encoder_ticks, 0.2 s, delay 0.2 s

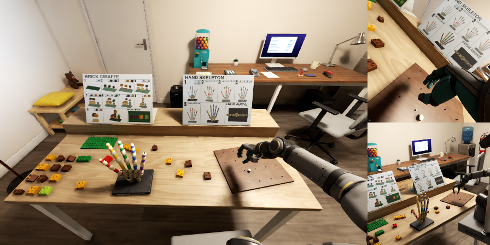R joints -70 -42 -92 119 -26 32 -20, 428 -157 863, 0 14 -99, 99 12 1, 22, tips 13 22 104, 20 56 105, 6 56 105. Torso joints 431. Base. Camera 25 151 1415, 78 -6 -62, -7 -100 0
1257,1566,999,3406,1756,2413,1821,22,13,22,104,20,56,105,6,56,105,431,0,0,2048

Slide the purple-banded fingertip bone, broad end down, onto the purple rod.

1233,1460,881,3344,1703,2430,1717,21,13,22,104,20,55,105,6,57,105,431,0,0,2048
